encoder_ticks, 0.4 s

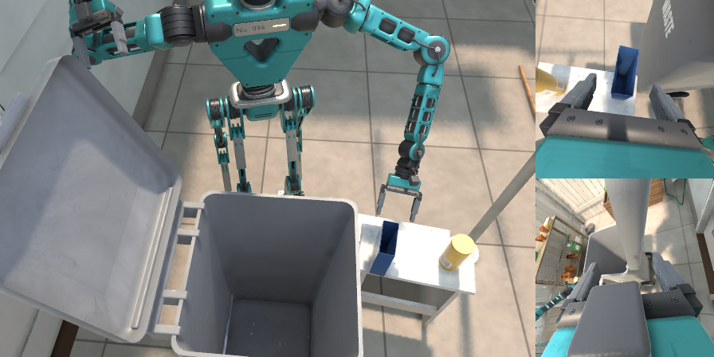R joints 144 116 -65 135 -68 102 -139, 231 -400 1254, 84 10 -53, -9 -94 -32, 94. L joints 58 62 -107 81 21 -2 -121, 500 352 728, 62 -29 -73, -42 -91 0, 94. Torso joints 215. Camera 1102 -142 1919, -56 8 -82, 17 99 -2
3682,3364,1309,3581,1277,3204,471,94,2710,2753,833,2974,2282,2030,674,94,215

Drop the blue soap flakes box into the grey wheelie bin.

3682,3364,1308,3580,1276,3203,470,94,2680,2717,853,2921,2273,2049,676,75,215
